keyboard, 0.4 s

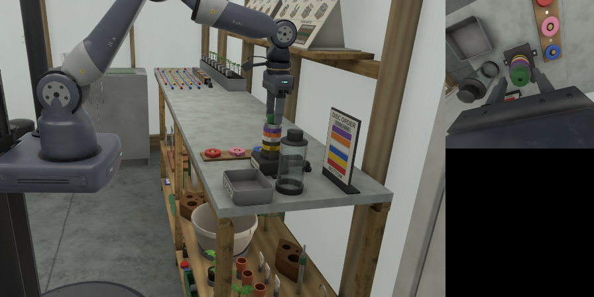R 154 271 1007, 0 100 0, -20 0 98, 58. Base. Camera 434, 1 35 94, 100 -4 0

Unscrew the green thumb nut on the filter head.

> e49
